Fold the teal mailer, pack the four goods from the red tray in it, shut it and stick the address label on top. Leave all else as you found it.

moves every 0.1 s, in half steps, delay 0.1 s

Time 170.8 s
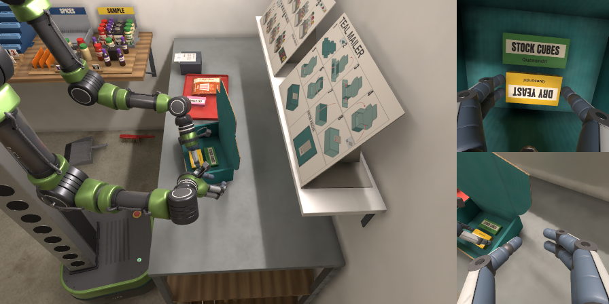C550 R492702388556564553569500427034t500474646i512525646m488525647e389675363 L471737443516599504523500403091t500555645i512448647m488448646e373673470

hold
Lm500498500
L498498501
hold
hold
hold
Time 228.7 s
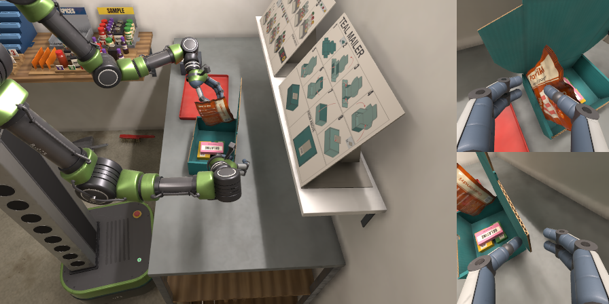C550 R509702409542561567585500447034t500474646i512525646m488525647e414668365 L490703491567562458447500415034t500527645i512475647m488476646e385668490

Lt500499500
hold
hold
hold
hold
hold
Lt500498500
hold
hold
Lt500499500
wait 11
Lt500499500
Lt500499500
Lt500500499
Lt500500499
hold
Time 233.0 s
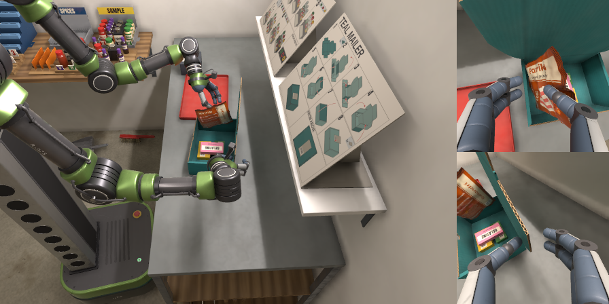C550 R509702409542561567585500447034t500474646i512525646m488525647e414668365 L488704485551584482474495404034t500526646i512475647m488476646e384670484

L498514479508472534500
L498518479508472534500
L499520480510472533500
L498514487507480523500t500501500
hold
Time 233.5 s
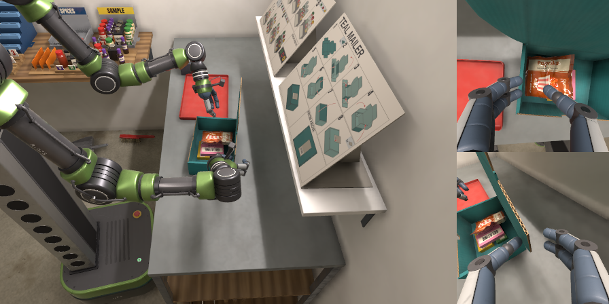C550 R509702409542561567585500447034t500474646i512525646m488525647e414668365 L488708481529596497497498400033t500525646i512475647m488476646e389668481

hold
hold
hold
hold
R494498476 L492512466515498499500
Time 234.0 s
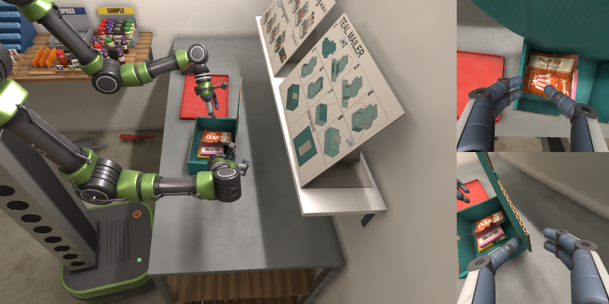C550 R509702409542561567585500447034t500474646i512525646m488525647e414668365 L488709480524597500501500400034t500526646i512475647m488476646e390668480

R490498454 L486526433533498499500
R486498438500504500500 L481534406544498498500
R480498434500508500500 L481534402547496496500
R473498438498518501500 L479534403547496496500
R463498445497528504500 L480536409546496497500
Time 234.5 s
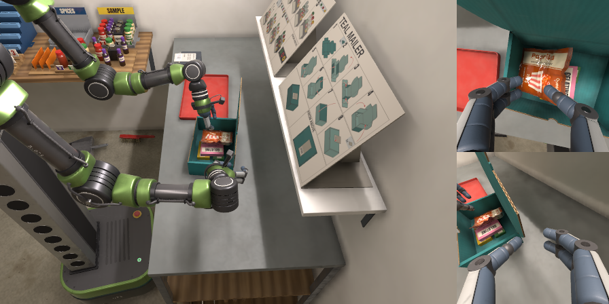C550 R507702400543561566584500446034t500474646i512525646m488525647e412669362 L485715467525594522503522403034t500526646i512475647m488476646e385670473

R456498453496536505500 L486540429538498499500
R456498462496536505500 L494544454529498499500
R468498476496526502500 L501542484
L505538504506500499500
L507536519502500499500
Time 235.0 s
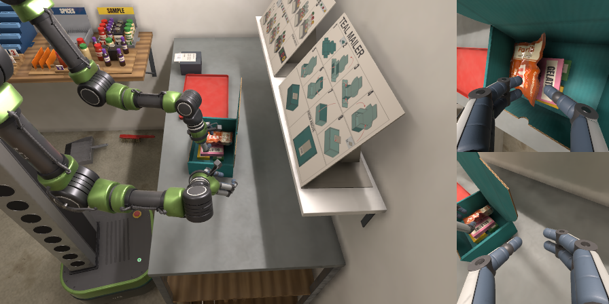C550 R499702389555564553569500428034t500474646i512525646m488525647e396674362 L483724453525584547505548412034t500526646i512475647m488476646e385670465

L508532520
L506522515
hold
hold
hold
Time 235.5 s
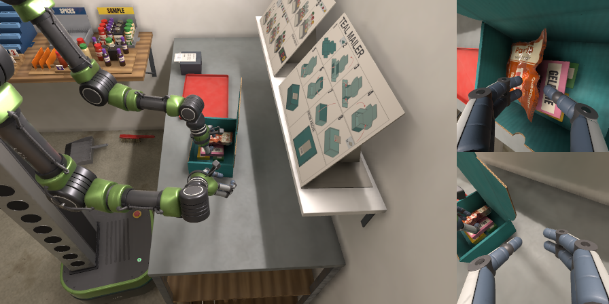C550 R499702389556564552568500427034t500474646i512525646m488525647e395674363 L485730456525584548505548413034t500526646i512475647m488476646e386669465

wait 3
R499498503
hold
R499498503 Lt500501500
hold
hold
L498498501t500496500i500505500m500505500
L498496501
Lt500496500i500505500
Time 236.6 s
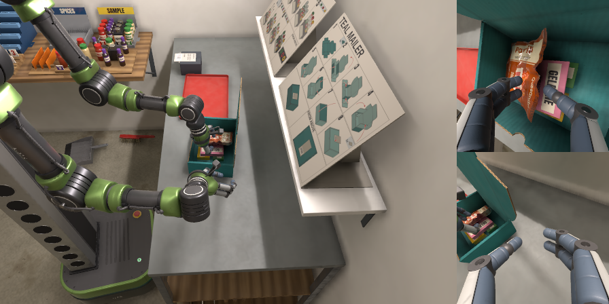C550 R499702389556564552568500427034t500474646i512525646m488525647e395674363 L485730456525584548505548413033t500525645i512476647m488476646e386669465

Lt500495500i500505500m500505500
Lt500495500i500505500m500505500
Li500505500
Lt500495500i500505500m500505500
Lt500495500i500505500m500505500
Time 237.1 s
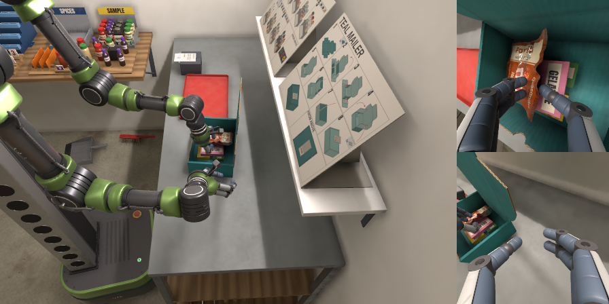C550 R499702389556564552568500427034t500474646i512525646m488525647e395674363 L485729456525584548505548413018t500518645i512483647m488483646e386669465

Li500505500
L497498499t500495500i500505500m500505500
L496494493496502500500t500495500i500505500m500505500
L495492482492502502500t500495500i500505500m500505500
L494492471487504502500t500495500i500505500m500506500
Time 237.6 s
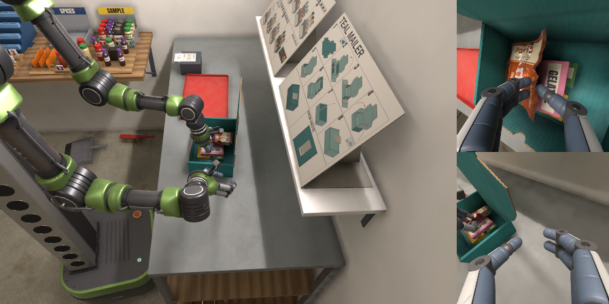C550 R499702389556564552568500427034t500474646i512525646m488525647e395674363 L485729456525584548505548412006t500512646i512490647m488488647e386669465

L495492464487504500500t500495500i500506500m500506500
L496496462487504500500t500494500i500506500m500507499
L494500462487502500500t500494500i500507499m500507499
L495504469489502501500t500496500i500503499m500504499
L495504478t500495498i500505498m500506498
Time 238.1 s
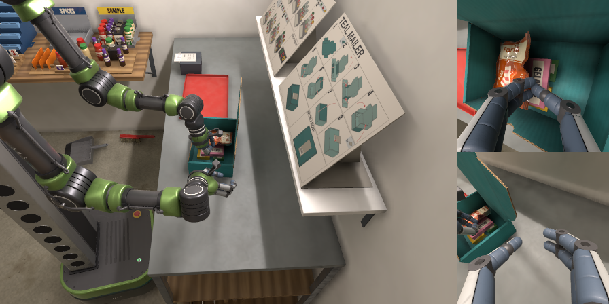C550 R499702389556564552568500427034t500474646i512525646m488525647e395674363 L484728448526589539502540408000t500506646i512496648m488494648e386669465

L496502488496502500500t500491495i500509496m500510496
L497500495t500489494i500511495m500512495
Lm500511495
hold
hold
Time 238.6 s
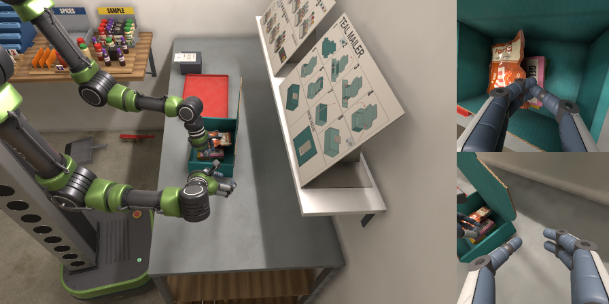C550 R499702389556564552568500427034t500474646i512525646m488525647e395674363 L484729445526590535501536407000t500503645i512497647m488496647e386669465

hold
hold
hold
hold
hold
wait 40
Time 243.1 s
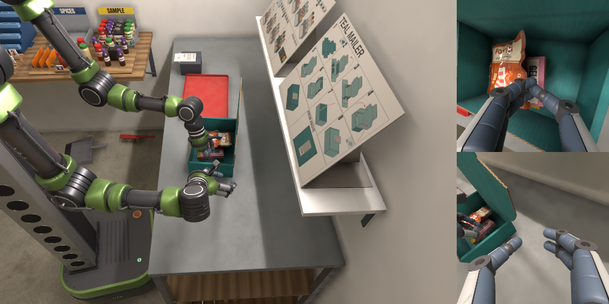C550 R499702389556564552568500427034t500474646i512525646m488525647e395674363 L484729445526590535501536407000t500503645i512497647m488497647e386669464

hold
hold
hold
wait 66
L497464499t500494497i500507497m500506497
L496432500499500498500t500505499i500495499m500495499
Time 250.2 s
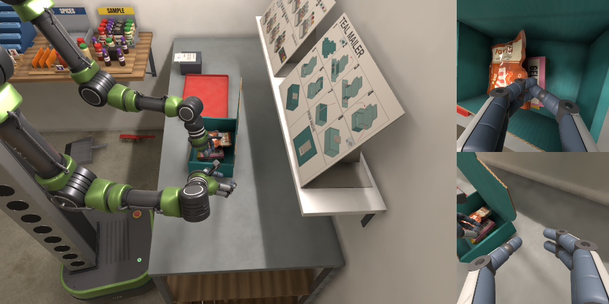C550 R499702389556564552568500427034t500474646i512525646m488525647e395674363 L484729445526590535501536407000t500503645i512497647m488497647e386669464

L492410520494504492500t500519501i500483500m500483500
L486412548488510486500t500521500i500480499m500480499
R496498502 L480426584482518478500t500519501i500481500m500482500
L475440609476522472500t500510500
L473452626474524466500
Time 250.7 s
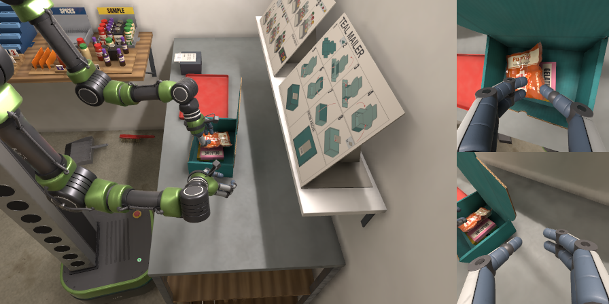C550 R499702389556564552568500427034t500474646i512525646m488525647e395674363 L483713452534590528499530405025t500522645i512481646m488480646e380672468

L473458631473526464500
L472466629473524464500
L472476625474524466500
L471484623477522469500
L471492623478522471500
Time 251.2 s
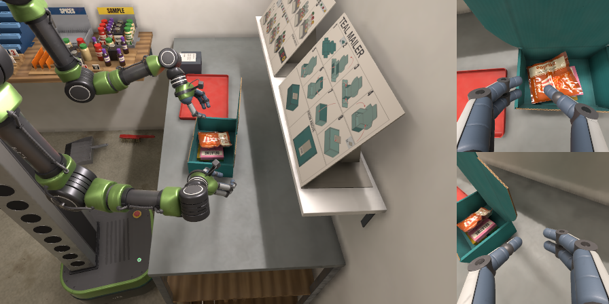C550 R499702390556564552568500427034t500474646i512525646m488525647e395674363 L478704479559581501485511402034t500526646i512475646m488475646e365675476

L470496625478520471500
L472498617479518472500
L479498582486512480500
L489498539
L496498509
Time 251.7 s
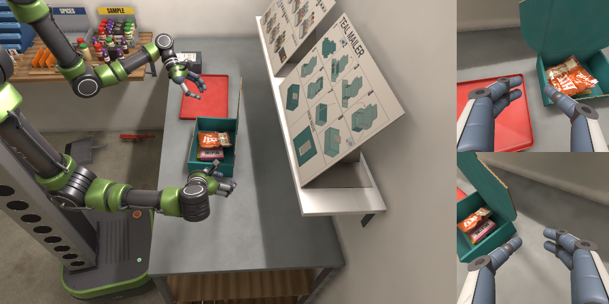C550 R499702390556564552568500427034t500474646i512525646m488525647e395674363 L472703504573565479472500404034t500526646i512475646m488475646e366674482

hold
hold
hold
hold
L497502499
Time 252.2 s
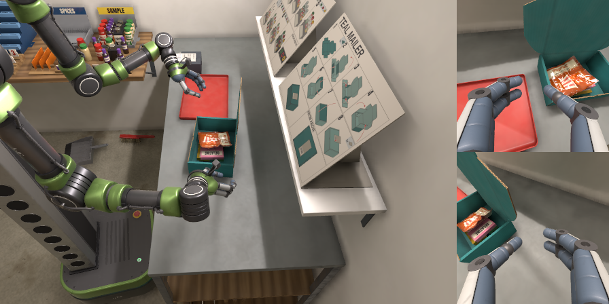C550 R499702389556564552568500427034t500474646i512525646m488525647e395674363 L472702505574564478471500404034t500526646i512475646m488475646e367674483

hold
hold
hold
B500501499
B501507494
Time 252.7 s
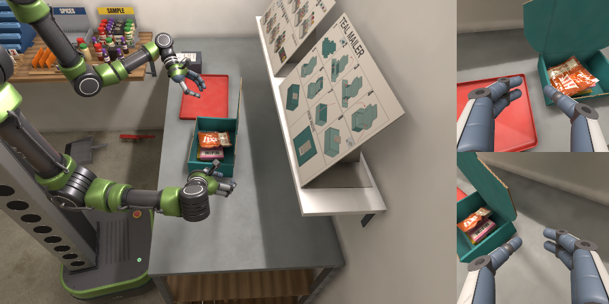C550 R499702389556564552568500427034t500474646i512525646m488525647e395674363 L472703505574564478472500404034t500526646i512475646m488475646e367674483

B504519484
B507533472
B509544462
B511553456
L499500507 B512558451
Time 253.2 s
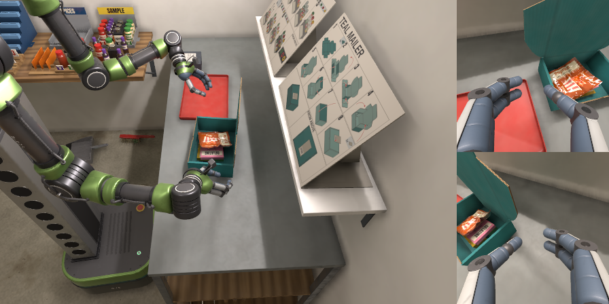C550 R496702391561564547561500421034t500474646i512525646m488525647e391674372 L479703508571564471463500407034t500526646i512475646m488475646e372674494

B513560449
B513557451
B511551456
B509542463
B507531472
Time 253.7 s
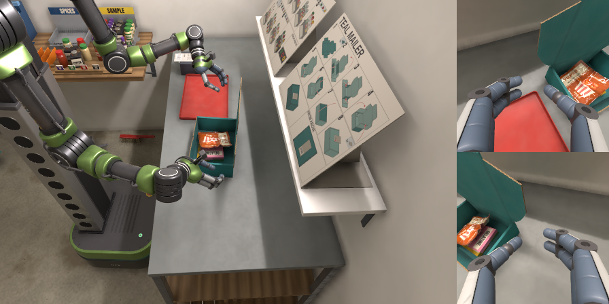C550 R491702397568565535546500411034t500474646i512525646m488525647e384674396 L495703515565564459447499415034t500526646i512475646m488475646e386674519

B504518484
hold
hold
hold
hold
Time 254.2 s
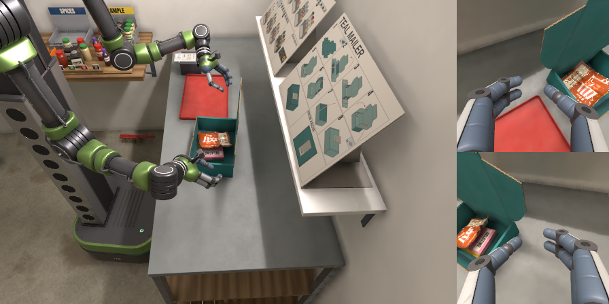C550 R489702396569564533543500410034t500474646i512525646m488525647e382674403 L499703515563564457444500417034t500526646i512475646m488475646e392674526

hold
hold
hold
hold
hold
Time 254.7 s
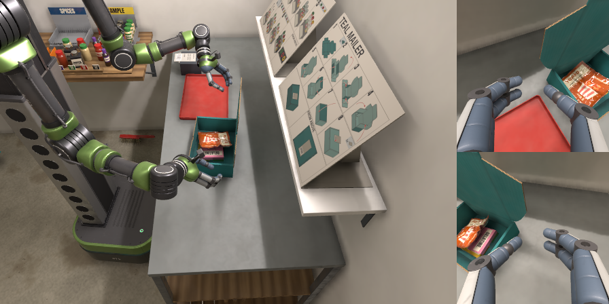C550 R490702397569564532543500410034t500474646i512525646m488525647e382674403 L499703515563564457444500417034t500526646i512475646m488475646e392674526

R531498513501484497500 L530496480499516498500
R566500529503468496500 L562496464498532496500
R590500544503458496500 L583496451497540495500
R587502548503462496500 L578498447498538496500
R559498549503474496500 L552496449499526498500
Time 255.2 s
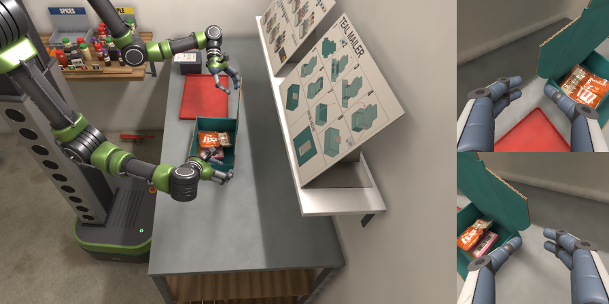C550 R501703402563563545558500419034t500474646i512525646m488525647e394671399 L509703509556562445430500429034t500526646i512475646m488475646e404671529

R528496546501486497500 L520494452
R505494545 L499494453499504498500
R499494541 L492494459
R499498530 L496498471
L500500487
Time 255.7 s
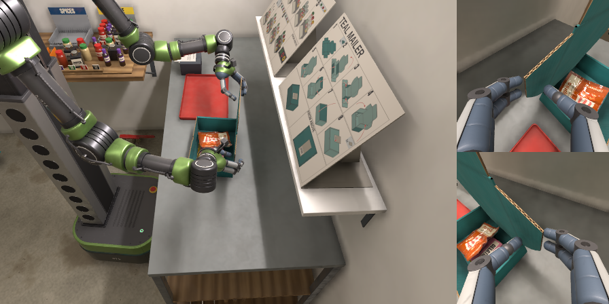C550 R506702412560561551565499424034t500474646i512525646m488525647e403668398 L513702498552561440424500435034t500526646i512475646m488475646e413668528

hold
hold
hold
hold
R496496500
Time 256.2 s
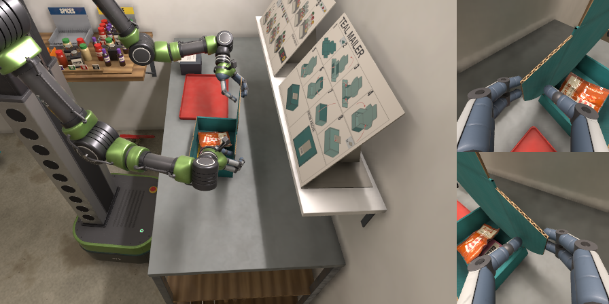C550 R507703413560562551565500424034t500474646i512525646m488525647e403668399 L514702497552561440424500435034t500526646i512475646m488475646e413668527

L496496502
L496496502
hold
hold
hold
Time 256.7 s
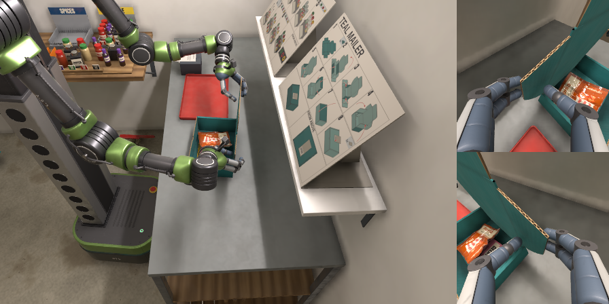C550 R507702413560562551565500424034t500474646i512525646m488525647e403668399 L513702497552561440424500435034t500526646i512475646m488475646e412668527

R497496499t500505500i500496500m500495500 L499498498t500496500i500504500m500504500
R499496498t500506500i500495500 L501498497501500502500t500495500m500505500
R499498498501500502500m500495500 L503500496t500495500i500505500
Rt500506500i500495500m500494500 L501502497t500495500i500505500m500505500
R498502501t500506500i500495500m500495500 Lt500495500i500504500m500505500
Rt500506500m500495500 Lt500495500i500504500
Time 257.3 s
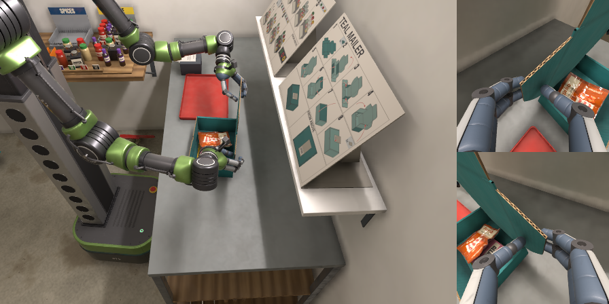C550 R507702413559562551565500424021t500481646i512519646m488518647e403667399 L514702497551562441424500435023t500520646i512480646m488480646e413668527

Rt500506500i500495500m500494500 Lt500495500i500505500m500505500
R497498499t500501500i500495500m500494500 Lt500495500m500505500
Ri500495500m500499499 Lt500497500i500505500m500505500
Ri500495500m500500499 Lt500500499i500505500m500499500
Ri500495500 Lt500501499m500499499
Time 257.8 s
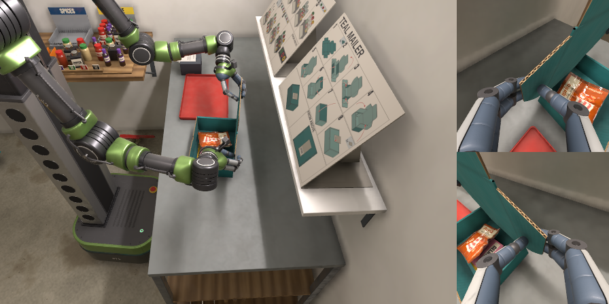C550 R507702413559562551565500424013t500484646i512513647m488515647e403667399 L514702497551562441424500435013t500516646i512486646m488485647e413668527

Ri500495500 Li500505500
R494498501i500495500 L494498501i500505500
R490498503500502500500i500495500 L489498501500498500500i500505500
R486498503500506500500t500511495i500494497m500492497 L485498501500496500500i500505500
R479498504501508497500t500521490i500487493m500484493 L479498499499494498500t500495498i500503498m500504499
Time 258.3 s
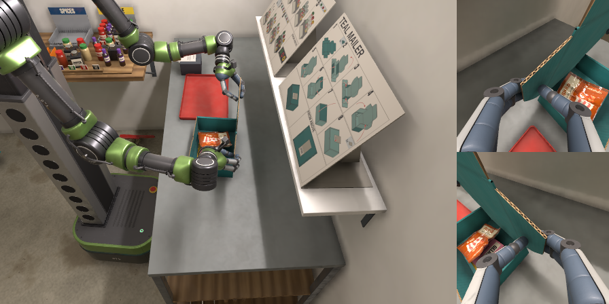C550 R506702413560562551565501424010t500484646i512506647m488516647e403668399 L513702497551562441425500434012t500517645i512493647m488483646e412668527

R473500505501510497500t500528484i500482489m500477489 L472500498497492499500t500485494i500510495m500512496
R470500507503512496500t500524487i500484491m500478490 L468502499496488497500t500476488i500516491m500520492
R466500508504516495500t500522488i500484491 L463502494495484496500
R463502512504520495500 L462502492495480496500t500485493i500512494m500514494
R463504519504524494500t500520489 L460504487495476496500t500484492i500514493m500515494
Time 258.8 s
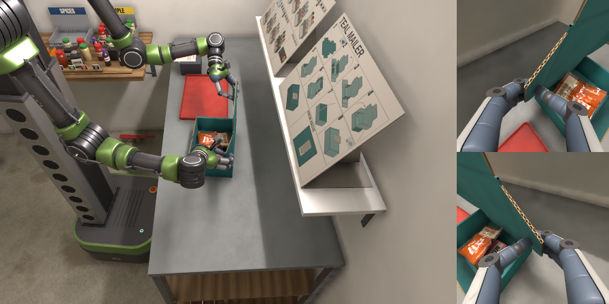C550 R501703414565560546558500418000t500491643i512503644m488512645e394671402 L507703496557560444430500428000t500509642i512497644m488488645e404671526

R464506525502526495500 L460506482495474496500t500482490i500516491m500517492
R465506532503528496500 L459508476498470496500t500482490i500517490m500518492
R466508535502532499500i500482490m500483492 L463508472499468498500t500481490i500519490
R474508540502538499500 L468508465500462500500m500515494
R481506541500542500500m500486494 L474506462500458500500
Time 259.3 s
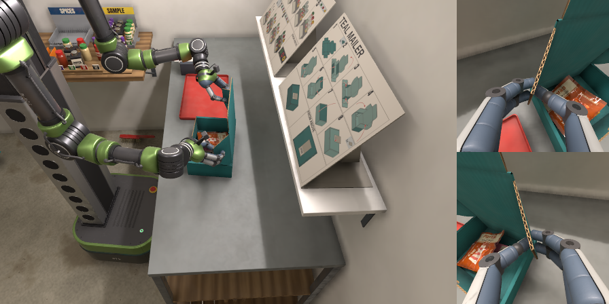C550 R494704419576557532538500408000t500492643i512504644m488508644e377675408 L500704493570558458448500415000t500508642i512496645m488491644e386675522

R486506543500544500500 L479506459500456500500
R488506542500544500500i500479488m500489495 L485508458500456500500i500521489m500511496
R490508541502542499500 L488508459499458498500
R491510540500538496500 L490512463498462496500
R489516535501530488500 L486516469497470490500i500523487m500508496
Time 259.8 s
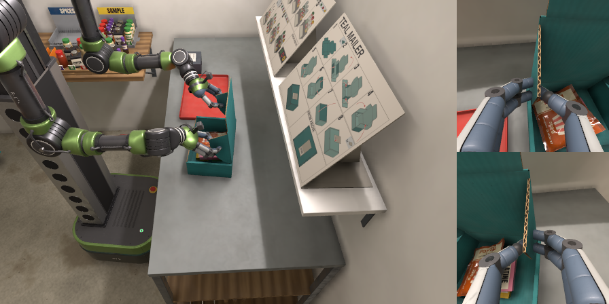C550 R491704427582557505505501400000t500491643i512506644m488505643e362675411 L496704486580557483479500402000t500509643i512494645m488495644e370675521

R483522529499522485500i500476488m500492496 L484522477499478485500
R483520520 L486520485500488487500
Ri500478490 Lt500480489m500506497
R497510511500498500500i500477489
Ri500476488m500493497
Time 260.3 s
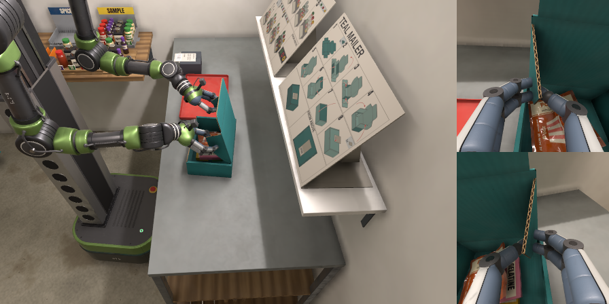C550 R489706429587549492491501400000t500491643i512508644m488505643e354674410 L493706483587550494493500400000t500509643i512493645m488495643e363674524

hold
R499508507
hold
R497510508498496501500 L500510496500504500500
R487522509498494492500t500519490i500475487 L489520497500506491500i500526487m500505498
R473536509497492481500 L477534498499508480500
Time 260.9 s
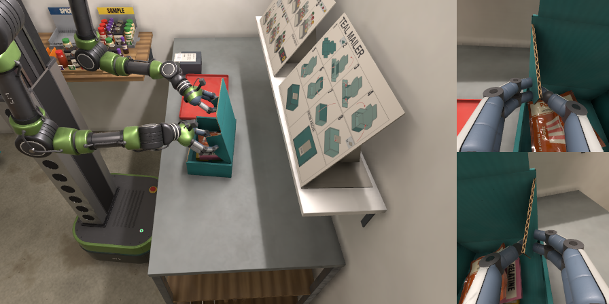C550 R489706429587548492491501400000t500492643i512508644m488505643e353674410 L493706483587549494493499400000t500509643i512493645m488495643e362674524

R465548507497486472500i500477489 L470548502498514470500i500524488
R468554503496480466500 L473552505498520465500i500522489
R476554501498474461500t500519489i500475488 L479552506496524462500
R483550497500474460500 L486548507495524460500t500480488i500524489
R490542498501476466500i500476489 L494538505493524465500i500525488
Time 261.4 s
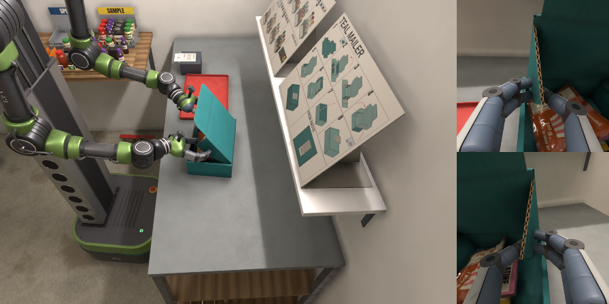C550 R483714429597525502502501400000t500491644i512508644m488505644e348673410 L487715484595526483482499402000t500509643i512493644m488495644e357673524

R495530498502480477500i500474487 L498528505494520476500
R498518501500486487500i500473486 L501516502498514487500
L501508497500508496500
hold
hold
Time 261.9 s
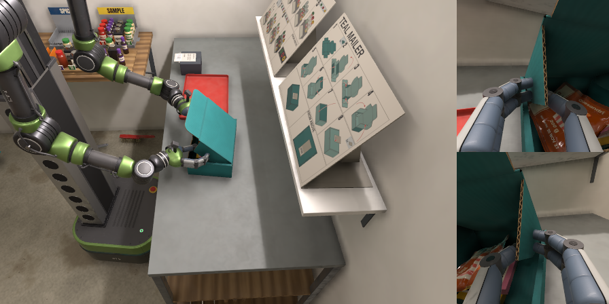C550 R481718428599509511511501401000t500491644i512507644m488505644e352674412 L486719486596510473473499404000t500509643i512494644m488494644e361674522

R503506505499496503500
hold
hold
Lt500484492i500519492m500505498
L502500495t500495498i500507498m500502500
Lt500501500i500499500m500499500
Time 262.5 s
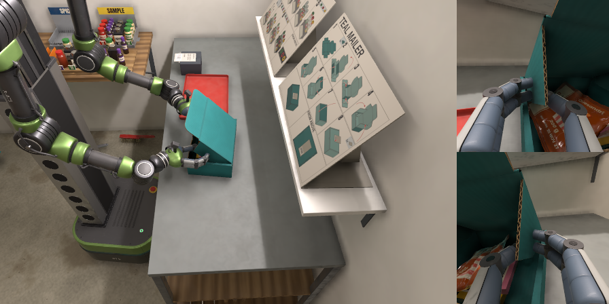C550 R481718428599509512512501401000t500491644i512507644m488505644e352674412 L486719486596510473473499404000t500509643i512494644m488494644e361674522

L496498497t500502500i500498500m500498500
R501504506 L472490498503502501500t500503499i500497500m500496500
L444480504506502504500t500504500i500498500m500495500
Rt500520488i500477487m500493497 L424468510513504509500t500514501i500487500m500485501
L424460519521506514500t500520502i500477500m500479502
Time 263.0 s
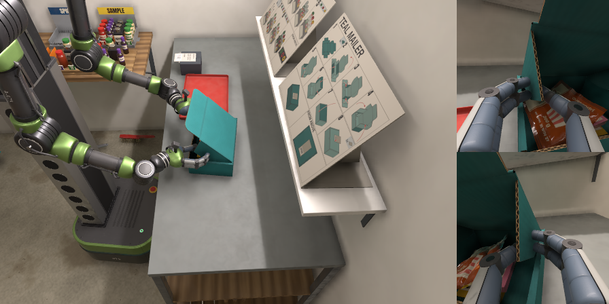C550 R482718428599510512512501401000t500491644i512505643m488506644e352674412 L482717485595512472472500404007t500513643i512487646m488490645e356673522

L448454526532508524500i500476500m500481502
L477452534546510533500t500511501i500482500m500486501
L501446542554512540500i500496500m500493500
L511438548557510541500i500503501m500497500
L510414551554508540500
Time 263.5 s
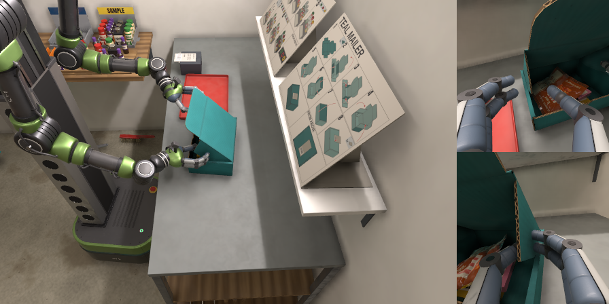C550 R482718429599510513513501401000t500491644i512505643m488506644e353674412 L472708491588537472463519409050t500532645i512463646m488468647e344670520

L505392549550508535500
L503372537543506532500
L503370519537506528500
L507394474529504521500
L511428429522504516500
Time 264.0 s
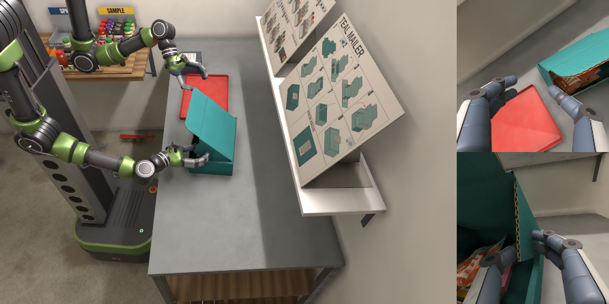C550 R482718429599510513513501401000t500491644i512505643m488506644e352674412 L473685500574566486450539422049t500533645i512467647m488467647e361674521

L513464394514504511500
L515484380508502507500
L516498377505502506500
L516500377505502504500
L516502377505504504500
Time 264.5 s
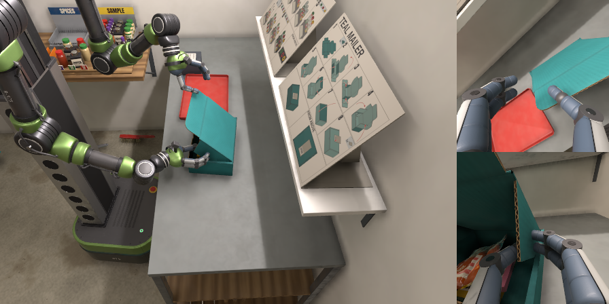C550 R482718429599510513513501401000t500491644i512505643m488506644e352674412 L476676480567574493446543428049t500533645i512467647m488467647e380675520

L513502385505502504500
L508502419
L502500461
hold
hold
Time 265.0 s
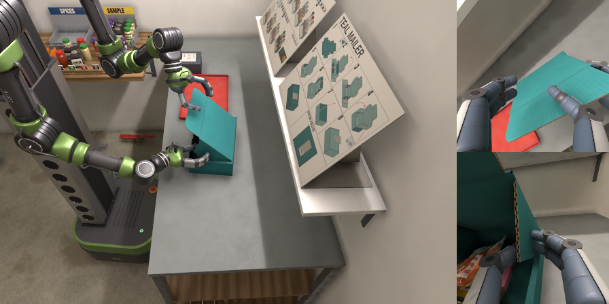C550 R482719429599510513513501401000t500491644i512504643m488506644e352674412 L479677459565576495444544430049t500533645i512467647m488467647e391674512

hold
hold
hold
L501500502
hold
L501500502
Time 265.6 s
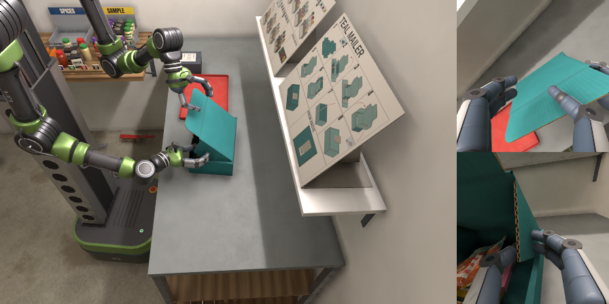C550 R482718429599510513513501401000t500491644i512504643m488506644e352674412 L479677459565576495444544430049t500533645i512467647m488467647e391674512

hold
hold
hold
L492502511
L485506519501502497500
L480508517
